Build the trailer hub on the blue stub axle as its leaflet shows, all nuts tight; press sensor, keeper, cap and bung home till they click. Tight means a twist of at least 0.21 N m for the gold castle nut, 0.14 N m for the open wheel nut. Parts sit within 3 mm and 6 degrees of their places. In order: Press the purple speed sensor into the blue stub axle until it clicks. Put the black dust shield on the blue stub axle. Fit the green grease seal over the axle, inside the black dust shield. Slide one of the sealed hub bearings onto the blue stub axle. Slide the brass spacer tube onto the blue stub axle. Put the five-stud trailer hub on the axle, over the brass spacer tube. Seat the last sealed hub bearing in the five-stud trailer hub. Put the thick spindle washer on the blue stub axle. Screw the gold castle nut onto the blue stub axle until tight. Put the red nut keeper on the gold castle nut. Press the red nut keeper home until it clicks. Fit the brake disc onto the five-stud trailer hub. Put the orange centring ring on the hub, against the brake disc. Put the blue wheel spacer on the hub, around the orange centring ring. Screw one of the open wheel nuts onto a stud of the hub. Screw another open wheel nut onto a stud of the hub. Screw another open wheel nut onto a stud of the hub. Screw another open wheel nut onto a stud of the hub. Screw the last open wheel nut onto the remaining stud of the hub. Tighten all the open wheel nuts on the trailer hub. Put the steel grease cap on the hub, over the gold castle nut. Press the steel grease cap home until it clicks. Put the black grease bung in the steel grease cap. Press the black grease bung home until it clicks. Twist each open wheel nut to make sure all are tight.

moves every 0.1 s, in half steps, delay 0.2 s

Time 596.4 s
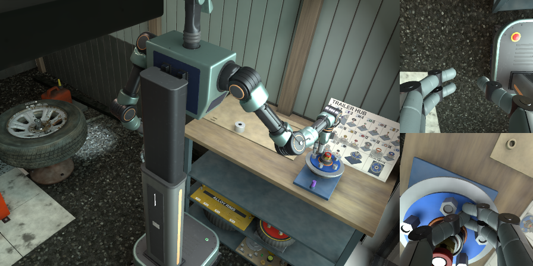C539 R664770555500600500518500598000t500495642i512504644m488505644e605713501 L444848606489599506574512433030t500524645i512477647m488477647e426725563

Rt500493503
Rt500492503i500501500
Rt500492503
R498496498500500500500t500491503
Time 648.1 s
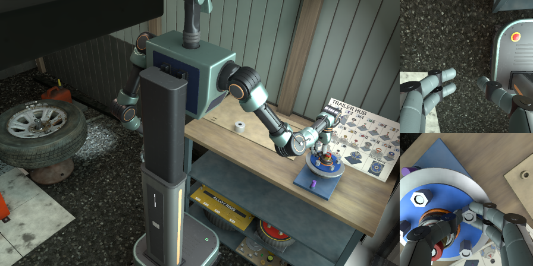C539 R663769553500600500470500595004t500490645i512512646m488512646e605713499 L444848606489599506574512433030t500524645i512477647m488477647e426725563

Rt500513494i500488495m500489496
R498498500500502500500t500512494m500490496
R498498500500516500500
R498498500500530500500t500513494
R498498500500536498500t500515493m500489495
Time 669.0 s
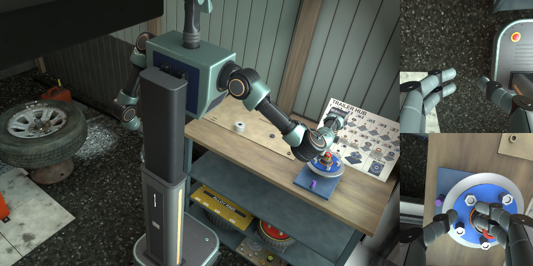C539 R660759539500600507544493589024t500479646i512520647m488520647e611691473 L444848606489599506574512433030t500524645i512477647m488477647e426725563

R497496503498570502500
R496496501498572502500
R496498501498570502500
R497498503498570502500
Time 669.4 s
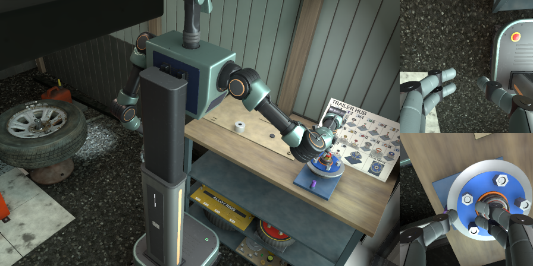C539 R660758539502600506583495556024t500479646i512520647m488520647e610692473 L444848606489599506574512433030t500524645i512477647m488477647e426725563

R498498502498570502500
R497498503498570502500
R497498503498570502500
R497498503498570502500
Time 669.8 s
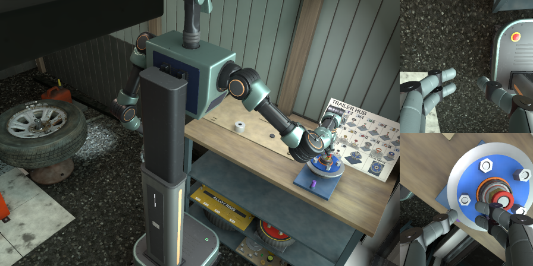C539 R659758539502600504600498508024t500479646i512520647m488520647e610694475 L444848606489599506574512433030t500524645i512477647m488477647e426725563

R496498501498572502500
R498496500498572502500
R498496500498570502500
R498498502498570502500
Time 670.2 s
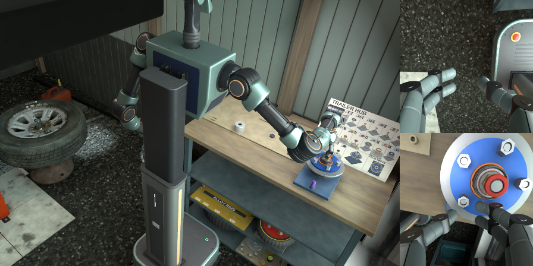C539 R659759540501600502591499458024t500479646i512520647m488520647e609697476 L444848606489599506574512433030t500524645i512477647m488477647e426725563

R497498503498564502500
R497498503498552502500
R498498500500534500500
hold
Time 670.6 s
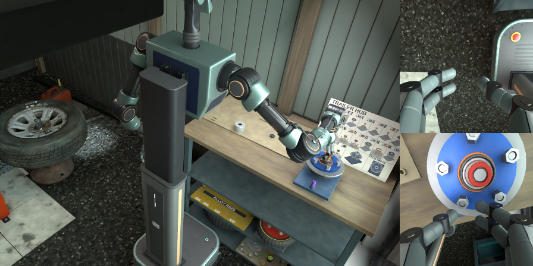C539 R659758540500600500560500420024t500479646i512520647m488520647e609698478 L444848606489599506574512433030t500524645i512477647m488477647e426725563

R498498498500504500500
hold
hold
R497500503500512500500
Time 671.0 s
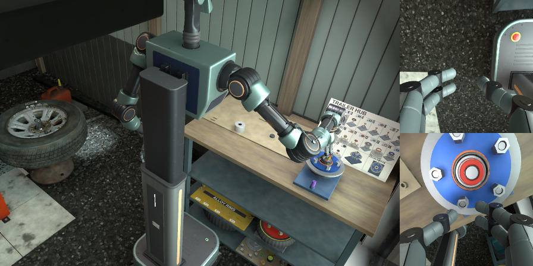C539 R659758540499600500546500411024t500479646i512520647m488520647e609698478 L444848606489599506574512433030t500524645i512477647m488477647e426725563

R495504507500532498500
R494512510500550498500
R492520512500560500500
R494532510500550500500
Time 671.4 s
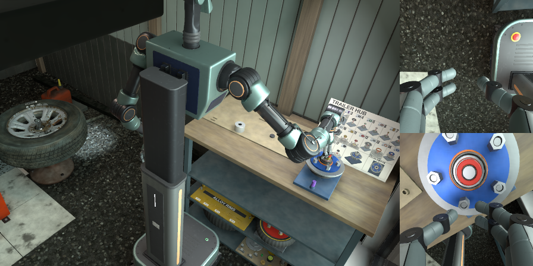C539 R659759541500600500533500406024t500479646i512520647m488520647e609700479 L444848606489599506574512433030t500524645i512477647m488477647e426725563

R497546505
R496542501
R498522498500500500500
hold
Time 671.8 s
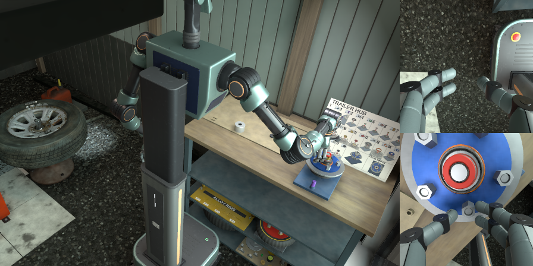C539 R658768543500600500506500400024t500479646i512520647m488520647e606705483 L444848606489599506574512433030t500524645i512477647m488477647e426725563

hold
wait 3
R498500500
hold
hold
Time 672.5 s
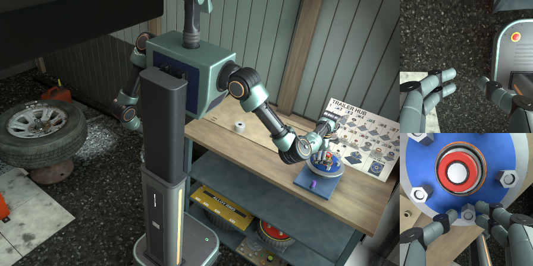C539 R658769543500600500506500400024t500479646i512520647m488520647e605707484 L444848606489599506574512433030t500524645i512477647m488477647e426725563

Rt500502500i500499500m500499500
Rt500506500i500495500m500495500
hold
Rt500506500i500495500m500495500
Rt500505500i500500499m500495500
Rt500506498i500495499m500496499
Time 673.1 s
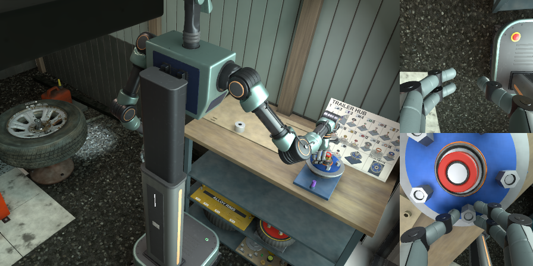C539 R658769543500600500506500400017t500483646i512518647m488516647e605707484 L444848606489599506574512433030t500524645i512477647m488477647e426725563

Rt500514493i500487495m500490495
Rt500522488i500480492m500484492
Rt500525486i500477490m500482492
hold
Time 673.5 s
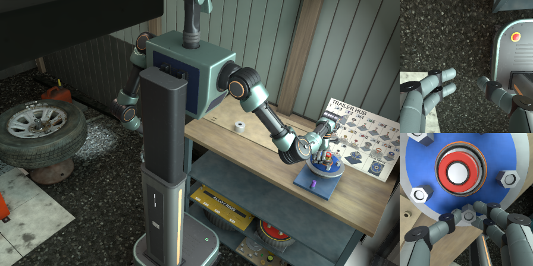C539 R658769543500600500506500400010t500487645i512517647m488512646e605707484 L444848606489599506574512433030t500524645i512477647m488477647e426725563

hold
R500496500t500512494i500489496m500492497
Rt500501500i500499500m500500499
R502496500t500498500i500502500m500502500
Rt500495501i500503500m500503500
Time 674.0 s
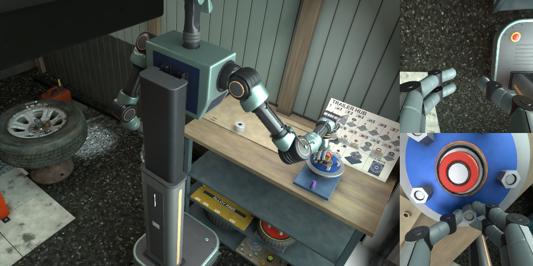C539 R658769543499600500506500400005t500490644i512515646m488509645e605708484 L444848606489599506574512433030t500524645i512477647m488477647e426725563

hold
Ri500501500m500502500
Rt500502501i500497501m500504502
hold
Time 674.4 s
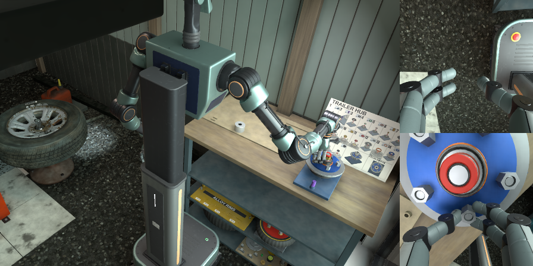C539 R659769543500600500506500400011t500486645i512516646m488512645e605707485 L444848606489599506574512433030t500524645i512477647m488477647e426726563

Ri500495500
Rt500506497i500495497m500496498
Rt500522489i500482492m500482493
Rt500529483i500477489m500476489
